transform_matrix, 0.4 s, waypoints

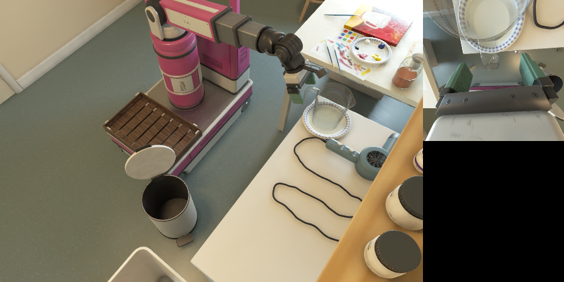R 29 764 912, -4 45 -89, 100 9 0, 94. Camera 775 1019 1792, -37 -38 -85, -62 78 -8
matrix: -0.081 0.996 -0.043 0.029 0.887 0.092 0.454 0.764 0.456 -0.001 -0.890 0.912; gripper: 0.094

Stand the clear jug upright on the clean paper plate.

matrix: -0.080 0.996 -0.043 0.034 0.886 0.091 0.455 0.708 0.457 -0.002 -0.889 0.981
